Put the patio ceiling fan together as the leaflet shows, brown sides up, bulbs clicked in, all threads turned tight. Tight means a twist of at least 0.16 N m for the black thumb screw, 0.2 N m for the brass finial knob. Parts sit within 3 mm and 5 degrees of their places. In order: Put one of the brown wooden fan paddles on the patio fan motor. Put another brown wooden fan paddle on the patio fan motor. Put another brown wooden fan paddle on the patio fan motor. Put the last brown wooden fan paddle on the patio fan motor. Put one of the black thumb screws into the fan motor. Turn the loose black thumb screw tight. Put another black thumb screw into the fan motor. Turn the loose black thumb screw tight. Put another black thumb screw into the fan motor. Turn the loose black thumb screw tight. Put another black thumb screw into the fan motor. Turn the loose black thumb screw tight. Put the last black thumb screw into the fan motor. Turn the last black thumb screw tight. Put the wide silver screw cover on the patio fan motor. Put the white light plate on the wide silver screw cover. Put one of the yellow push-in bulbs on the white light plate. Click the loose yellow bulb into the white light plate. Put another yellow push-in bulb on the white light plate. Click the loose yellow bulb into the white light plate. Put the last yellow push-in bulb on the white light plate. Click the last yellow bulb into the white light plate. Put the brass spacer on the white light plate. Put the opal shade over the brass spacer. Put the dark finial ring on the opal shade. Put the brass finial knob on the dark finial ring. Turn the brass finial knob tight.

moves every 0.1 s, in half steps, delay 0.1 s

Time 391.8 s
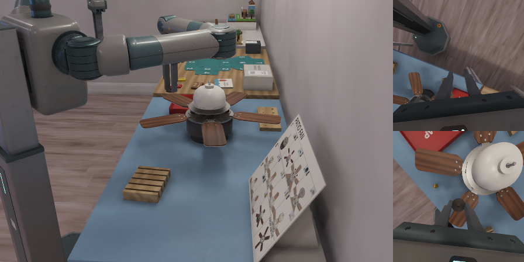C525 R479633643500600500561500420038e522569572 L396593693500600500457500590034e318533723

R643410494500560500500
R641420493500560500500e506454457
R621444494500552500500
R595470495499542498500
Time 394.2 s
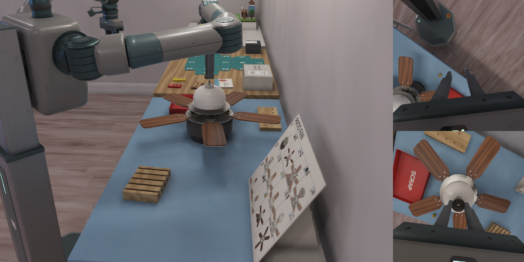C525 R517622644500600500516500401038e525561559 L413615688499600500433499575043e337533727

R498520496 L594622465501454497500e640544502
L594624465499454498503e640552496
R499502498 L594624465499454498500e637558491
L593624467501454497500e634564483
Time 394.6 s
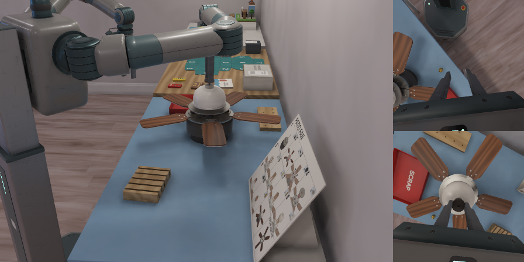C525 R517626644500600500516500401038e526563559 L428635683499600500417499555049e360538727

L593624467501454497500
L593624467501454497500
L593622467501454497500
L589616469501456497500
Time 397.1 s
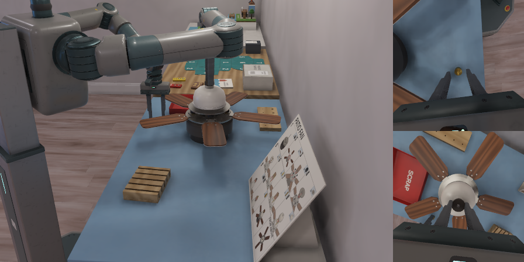C525 R517629644500600500516500401038e526564559 L457683674500600500400500510049e399570718

L497530499
hold
hold
hold
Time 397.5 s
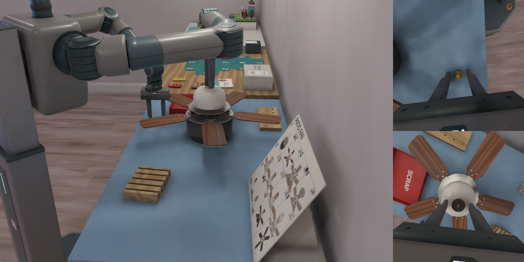C525 R517629644500600500516500401066e526565559 L457688674500600500400500510049e400574718

hold
R500468496500502500500 L498498501500500500460
R507442486500508500500 L498498501500500500460
R528432451500524500500 L498498501500500500472
R551446412500542500500
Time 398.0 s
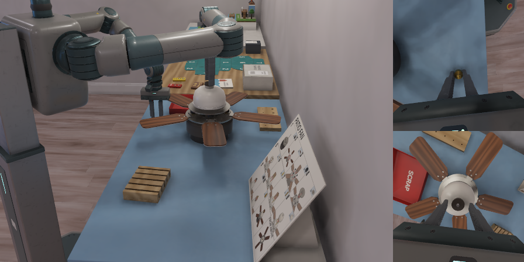C525 R517626643500600500515500401066e526563558 L457688674500600500400500510025e400575718

R571474378500556500500
R581496362500566500500 L499492498
R583514357500568500500 L499466498e504476498
R583522357500570500500 L499434498
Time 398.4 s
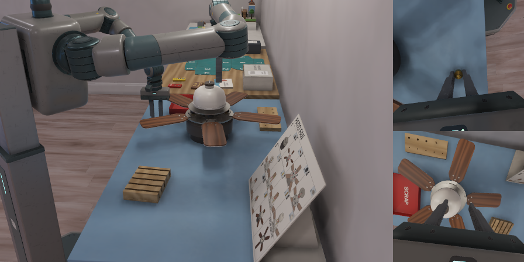C525 R528620627500600500487500401066e528561542 L457688674500600500400500510025e399575718

R580528361498568501500 L503400496500494500500
R577530364498566501500 L509380491500482500500
R565528385497554499500 L528364480500458500500e510416484
R551524412499542498500e488512437 L549360468500434500500
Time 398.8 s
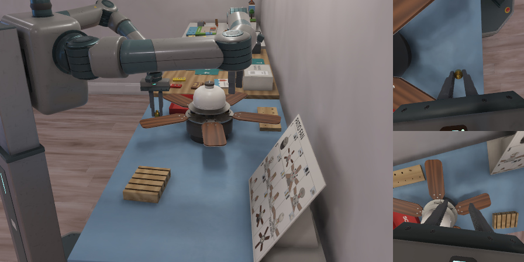C525 R542624604499600501451500413066e527564520 L457675674500600500400500506025e398565719

R530514446499526498500e492502464 L564368457500414500500
L571382453500404500500
L573396453500398500500
L575408452500396500500
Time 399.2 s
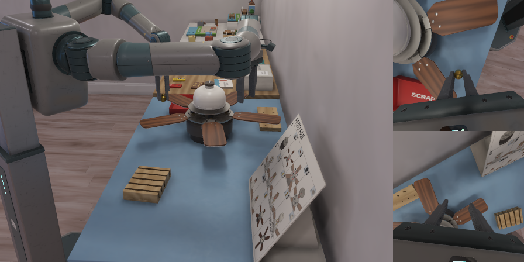C525 R549628593500600500435500424066e525566511 L467653668500600500407500464025e403551713

L575416452500396500500
L575422449499396498500e556452432
L574426450499396498500
L575430452499396498500
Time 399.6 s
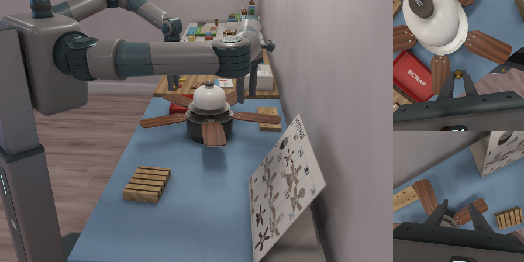C525 R549628593500600500435500424066e525565511 L480639660499600500442500418025e412543703

L575434452500396500500
L575436452500396500500
L575440452502396499500
L576442451501396497500
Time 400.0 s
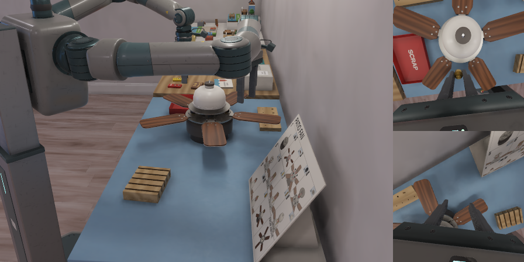C525 R549628593500600500435500424066e525565511 L493628652499600500498500400025e421536691

L574448450501396497500
L573452453501398497500
L567462455500406500500e549496406
L557474462500418500500
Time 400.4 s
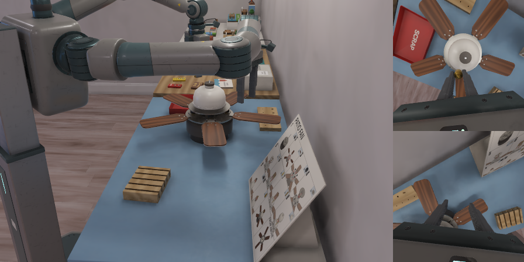C525 R549628593500600500435500424066e525565511 L505620645500600500554500416025e429532677

L538484473499444498500
L518490487501470497500
hold
hold
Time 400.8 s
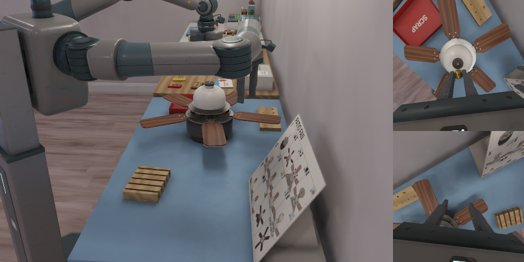C525 R549628593500600500435500424066e525565511 L514617639500600500581500441025e434532667

hold
hold
hold
L499502503500486500500
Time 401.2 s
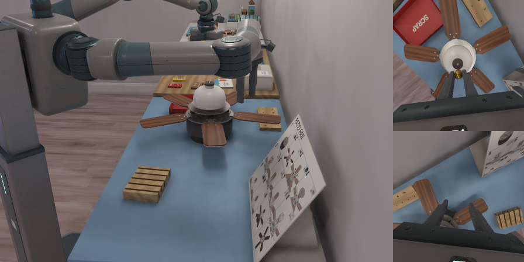C525 R549628593500600500435500424066e525565511 L514616640500600500582500442025e434531666

L502504508500472500500
L505508511500460500500
L506508513500456500500
L506508513500456500500
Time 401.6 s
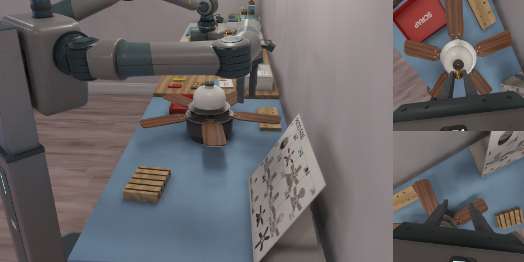C525 R549628593500600500435500424066e525565511 L514617641500600500588500452025e434532666

L506508513500456500500
L505510511500456500500e511522495
L505514511500458500500e512532501
L502520510500468500500e511534506
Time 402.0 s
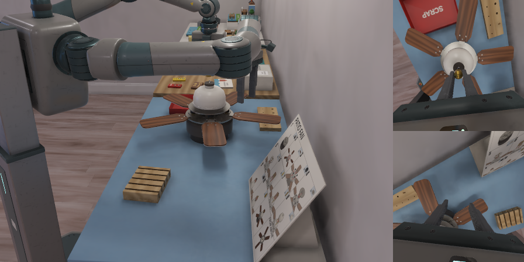C525 R549628593500600500435500424066e525565511 L516619642499600500597500476025e435533665

L501526506
L499530503
L496530500
L496522500502498499500
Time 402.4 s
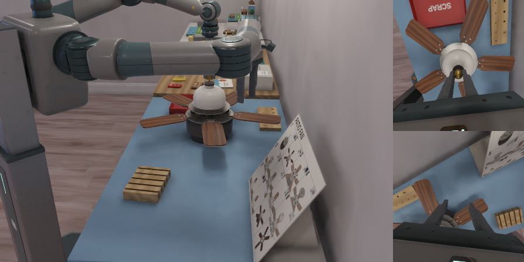C525 R549628593500600500435500424066e525565511 L517623644499600500599501490025e436537666

L496512500500506500500
L497504499500542500500
L496504500500586500500
L496504500499618498500
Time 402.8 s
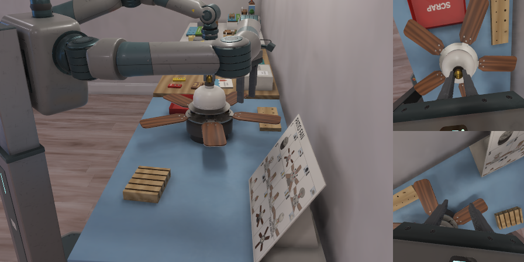C525 R549628593500600500435500424066e525565511 L517626644499600500599501485025e437539667

L496504500499634498500
L496504500499638498500
L496504500500640500500
L496504500500640500500
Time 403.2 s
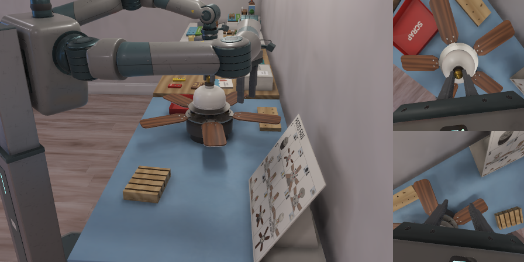C525 R549628593500600500435500424066e525565511 L517626644500600501566501425025e437542670

L496504500500642500500
L497504499500642500500
L497504499498642501500
L497504499498640501500
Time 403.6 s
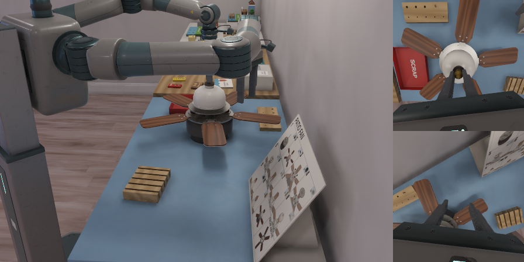C525 R549628593500600500435500424066e525565511 L517626644500600501494501400025e437546672

L497504499500640500500e505524502
L497504499500640500500
L497504499500642500500
L497504499500642500500
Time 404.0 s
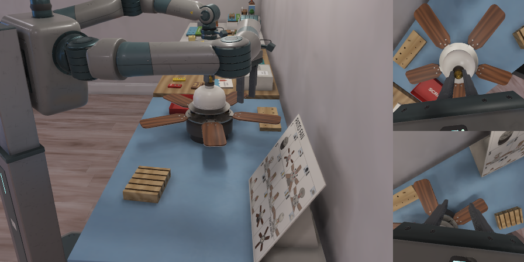C525 R549628593500600500435500424066e525565511 L517626644500600501425501433025e437549674

L497504499500642500500
L497504499500640500500
L497504499500640500500
L497504499500640500500
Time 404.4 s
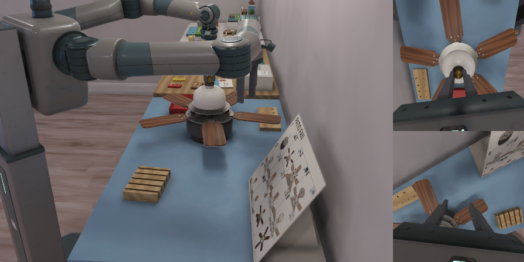C525 R549628593500600500435500424066e525565511 L517626644501600500400501506025e437552675

L497504499500642500500
L496504497500642500500
L496504497500642500500
L496504497500640500500e506514493
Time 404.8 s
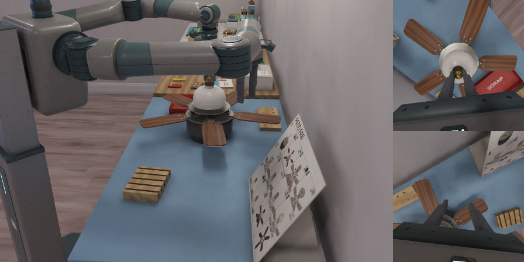C525 R549628593500600500435500424066e525565511 L517626644501600500434501575025e437555676

L496502497500634500500
L496502497500598500500
hold
hold
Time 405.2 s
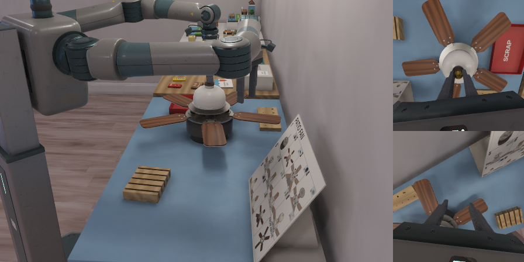C525 R549628593500600500435500424066e525565511 L517626644500600499500501600025e437556675

hold
L497502499500504500500
hold
hold
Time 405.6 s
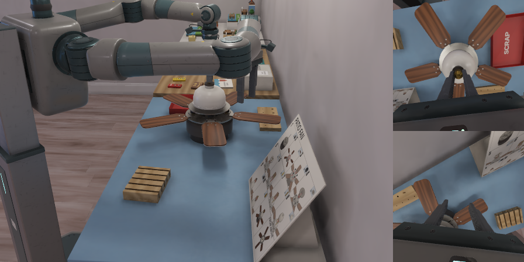C525 R549628593500600500435500424066e525565511 L517626644500600499509501600025e437556675

hold
L497504499500454500510
L497504499500408500500
L497502499500372500500
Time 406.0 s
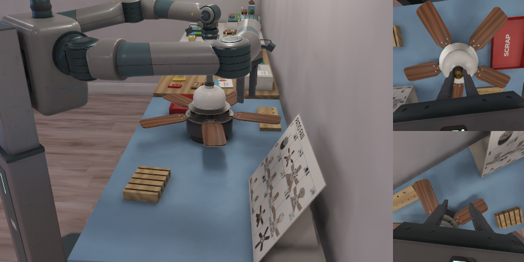C525 R549628593500600500435500424066e525565511 L517626644500600499498501600035e437556675

L496498500500360500500
L496496500500356500500
L494496501500354500500
L496496500500352500500
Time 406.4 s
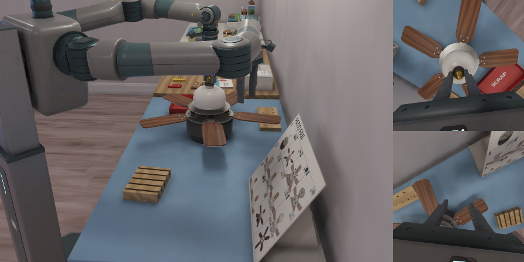C525 R549628593500600500435500424066e525565511 L517627644500600500428500570035e437555675

L497498499500350500500e504482485
L497498499500348500500
L496498502500346500500
L496496502500346500500
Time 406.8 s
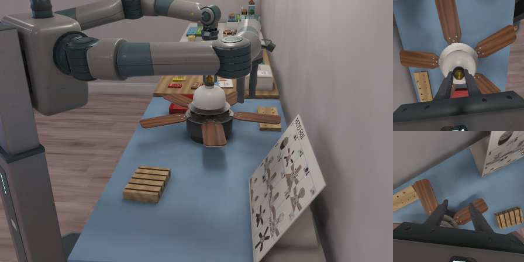C525 R549628593500600500435500424066e525565511 L517627644500600500400500492035e437552674

L496498502500346500500
L496498500500346500500
L496498500500346500500
L497496499502346499500
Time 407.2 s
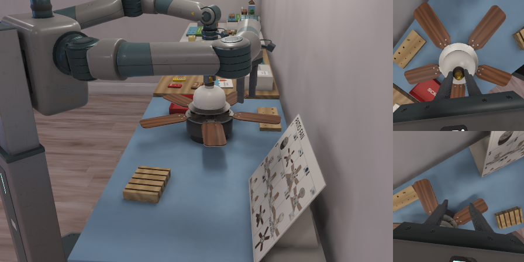C525 R549628593500600500435500424066e525565511 L517627644500600500442500419035e437549673

L496498500500346500500
L496498500500346500500
L496498500500346500500e502480481
L496498500500346500500
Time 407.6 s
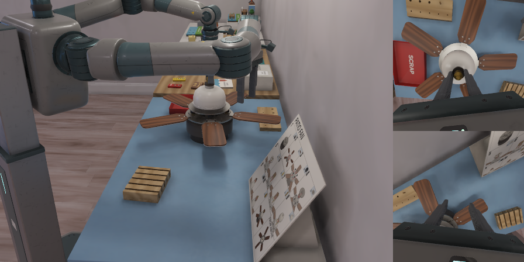C525 R549628593500600500435500424066e525565511 L517626644499600500525500403035e437546671

L497498499502346499500
L497498499502346499500
L497498499500346500500
L496498502500346500500
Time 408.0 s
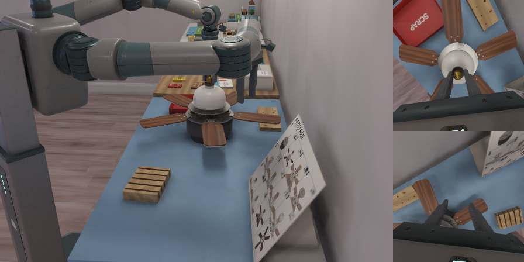C525 R549628593500600500435500424066e525565511 L517627644500600500590500457035e437541668

L496496502500346500500
L496496502500346500500
L496496500500348500500
L496498500500380500500
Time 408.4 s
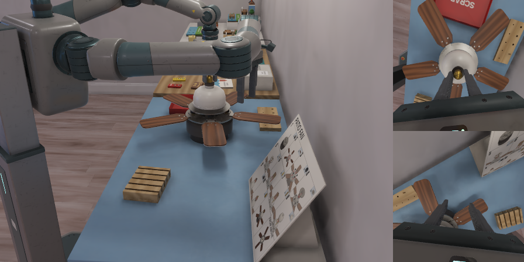C525 R549628593500600500435500424066e525565511 L517626644500600500591500541035e437537666

L496498500500428500465
L494498501500504500500
L494498501500574500500
L494498501500622500500
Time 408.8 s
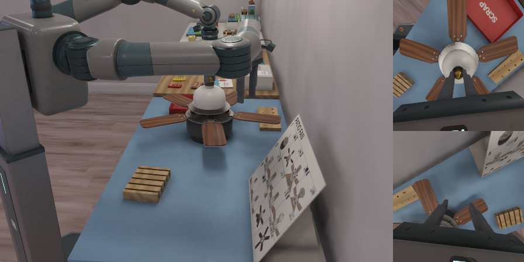C525 R549628593500600500435500424066e525565511 L517626644500600500573500568025e437535664

L494498501500646500500
L496498500500654500500
L496498502500658500500
L496498502500658500500
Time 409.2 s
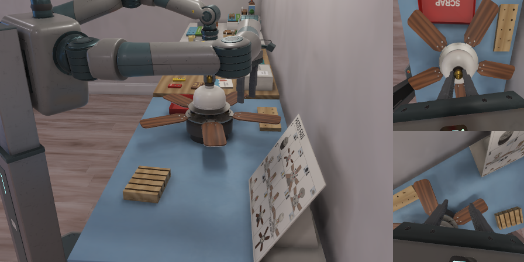C525 R549628593500600500435500424066e525565511 L517626644500600500600500494025e437539667

L496498502500658500500
L498498501500656500500
L498498501500654500500
L498498501500652500500
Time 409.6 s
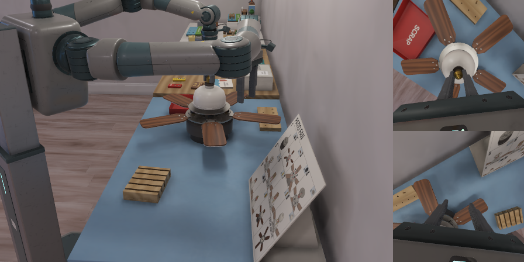C525 R549628593500600500435500424066e525565511 L517626644499600500559501419025e437544671

L498498501500652500500
L500498500500650500500
L499498498500650500500
L499498498500650500500e504518498
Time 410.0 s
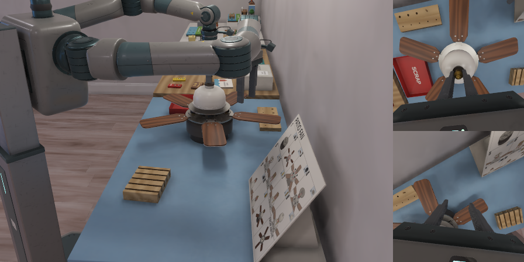C525 R549628593500600500435500424066e525565511 L516627644500600501477500403025e437548673

L499496498499652498500
L499496498500652500500
L498496496500652500500
L498496496498650501500
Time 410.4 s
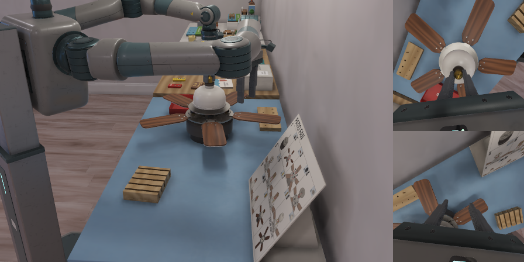C525 R549628593500600500435500424066e525565511 L517627644500600501412500453025e437550674

L498496496498650501500
L498496496498650501500
L496496495498652501500
L496496495498652501500
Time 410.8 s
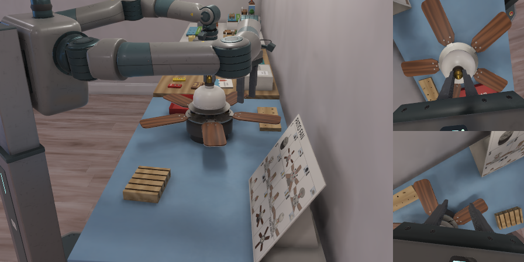C525 R549628593500600500435500424066e525565511 L517627644500600500406500535025e437554675

L496496495500650500500
L496496495500650500500
L494496496500650500500
L495496498500648500500
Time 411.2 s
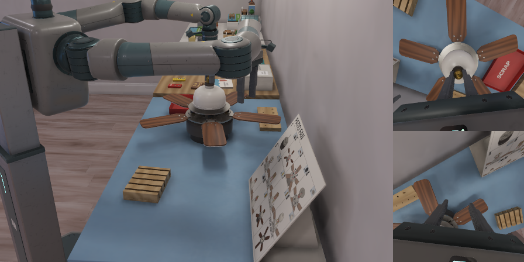C525 R549628593500600500435500424066e525565511 L517627644500600500465500594025e437556676

L495496498500614500500
hold
L495496498500528500500
hold
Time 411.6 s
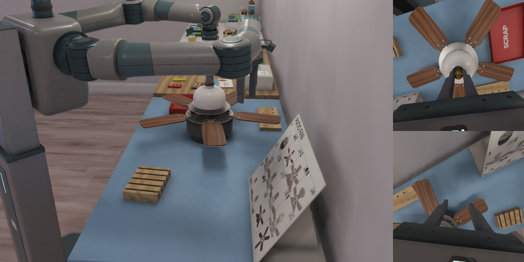C525 R549628593500600500435500424066e525565511 L517627644500600500523500597025e437558676

hold
hold
L495496498500454500510
L495496498500406500500e504490489
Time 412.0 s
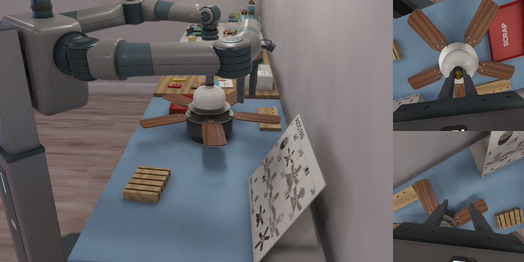C525 R549628593500600500435500424066e525565511 L517627644500600500524500597025e437558676

L496496500500368500500
L496498500500354500500
L496498502498352501500
L497498499498350501500
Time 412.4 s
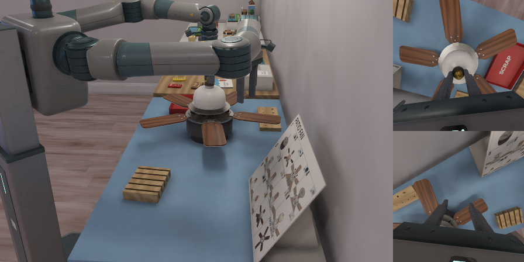C525 R549628593500600500435500424066e525565511 L517626644500600500455500589035e437556676

L496498502500350500500
L496498500500350500500
L496496500500350500500e503482488
L496498500500350500500
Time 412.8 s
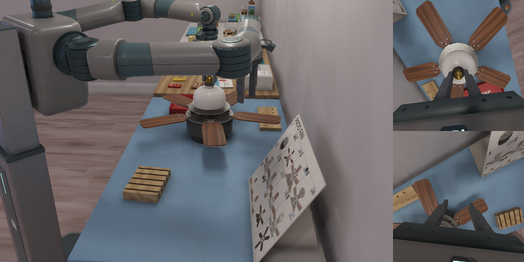C525 R549628593500600500435500424066e525565511 L517627644500600500403500526035e437554675

L497498499500350500500
L496498500500350500500
L498496501500350500500
L496496502500350500500
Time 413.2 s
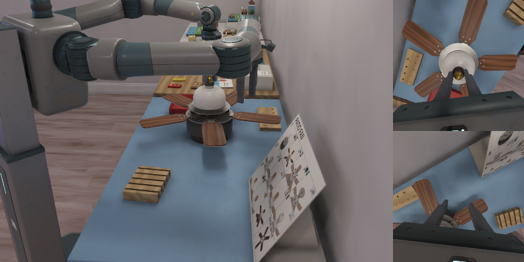C525 R549628593500600500435500424066e525565511 L517626644500600500417500445035e437551674

L496498500500350500500
L496498500502350499500
L496498500502350499500
L496498500502350499500
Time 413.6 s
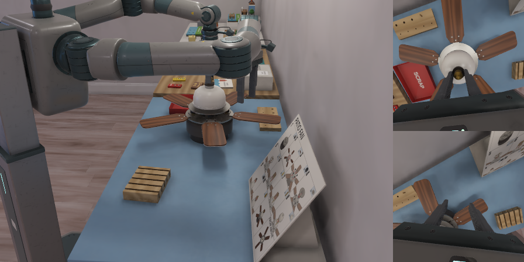C525 R549628593500600500435500424066e525565511 L517626644499600500486500401035e437548673

L496498500500348500500
L497498499499346498500e504480480
L497496499500344500500
L496496500500344500500
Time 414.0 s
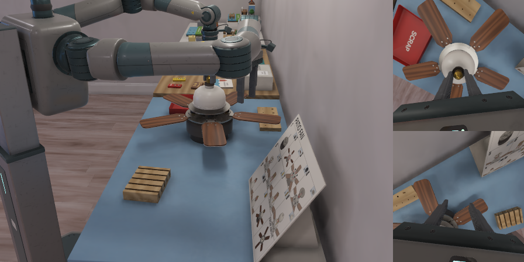C525 R549628593500600500435500424066e525565511 L517627644500600500566500425035e437545671

L496496500500344500500
L496498502500342500500
L496498502500342500500
L498498501500342500500
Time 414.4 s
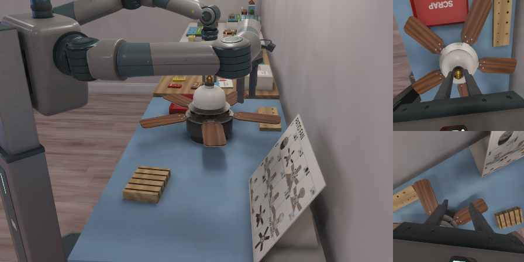C525 R549628593500600500435500424066e525565511 L517626644500600500600500504035e437540668

L496498500500354500500
L497496499500398500500
L496498500500456500465
L496498502500532500500
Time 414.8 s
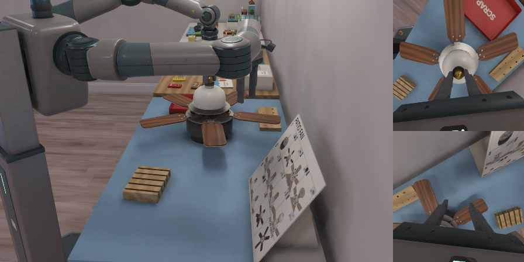C525 R549628593500600500435500424066e525565511 L517626644500600499571501570035e436536665

L496498500500594500500
L496498500500634500500
L496498500500652500500
L496498500500656500500e505530511
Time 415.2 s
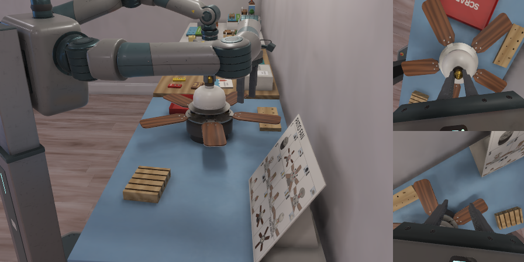C525 R549628593500600500435500424066e525565511 L517626644500600500596500528025e437538667

L496498500500658500500
L496498500500658500500
L498498501500658500500
L498498501500656500500
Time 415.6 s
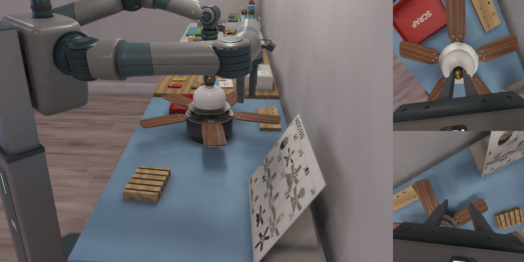C525 R549628593500600500435500424066e525565511 L517627644499600500582501443025e437542670

L498498501500654500500
L498496501499652498500
L497496499499650498500
L497496499500650500500
